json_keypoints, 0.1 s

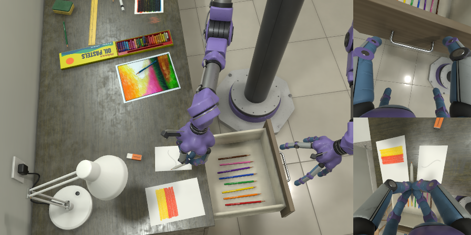R 743 -279 289, 29 -14 -95, -82 46 -32, 7, tips 0 -13 178, 13 0 177, 1 14 178, -14 -1 178. L 598 180 77, 9 -50 -86, -25 -85 47, 195, tips 0 110 179, 110 0 179, 0 -110 179, -110 0 179. Camera 1127 -179 1492, -41 -14 -90, -20 98 -6
{"right": {"points": [707.4, -262.3, 402.0, 753.8, -285.0, 292.9, 731.6, -272.6, 284.1], "thumb": [0.0, -12.9, 177.7], "index": [12.6, -0.1, 177.1], "middle": [0.9, 13.6, 178.0], "ring": [-14.0, -0.9, 178.0]}, "left": {"points": [587.0, 240.7, 179.9, 571.6, 89.1, 127.3, 625.1, 271.7, 26.3], "thumb": [0.0, 109.7, 178.8], "index": [109.8, 0.0, 178.8], "middle": [0.0, -109.8, 178.8], "ring": [-109.8, 0.0, 178.8]}}

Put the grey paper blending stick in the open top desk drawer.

{"right": {"points": [710.4, -220.1, 398.0, 761.1, -230.4, 289.1, 741.3, -221.0, 281.5], "thumb": [0.0, -12.0, 177.0], "index": [10.7, -0.1, 176.3], "middle": [0.1, 11.4, 176.7], "ring": [-12.1, -0.1, 176.7]}, "left": {"points": [587.1, 240.8, 179.9, 571.7, 89.2, 127.3, 625.2, 271.7, 26.3], "index": [109.9, 0.0, 178.8], "middle": [0.0, -109.9, 178.8]}}
